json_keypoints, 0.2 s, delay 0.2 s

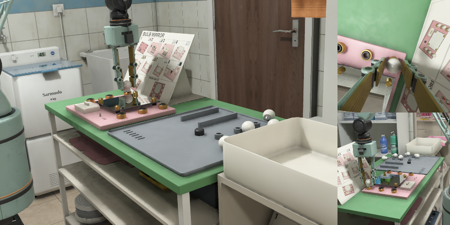R 599 23 76, 1 0 -100, 99 12 0, 47. Base. Camera -170 -1557 430, 50 82 -27, 84 -54 -7
{"arm": {"points": [598.5, 23.6, 196.4, 565.8, 19.3, 76.2, 632.4, 27.3, 76.5]}, "base": [0.0, 0.0, 0.000]}

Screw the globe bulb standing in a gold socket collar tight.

{"arm": {"points": [598.3, 23.3, 196.2, 573.4, 19.9, 76.1, 624.3, 26.2, 76.3]}, "base": [0.0, 0.1, 0.000]}
